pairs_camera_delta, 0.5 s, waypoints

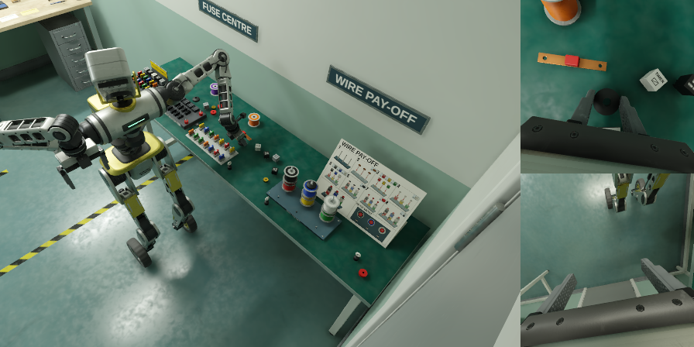R -559 6 1110, -4 64 77, 71 -52 48, 110. L -96 -174 1810, 30 41 86, 57 64 -51, 42. Base. Camera 1315, 4 -64 -77

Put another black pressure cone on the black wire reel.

R: position x=+0 y=+0 z=+0 | L: position x=+106 y=+40 z=-150 rotation rx=-0.1 ry=+0.0 rz=+0.0 grip=-10 | base forward=+0 left=+0 turn_left=+0.0
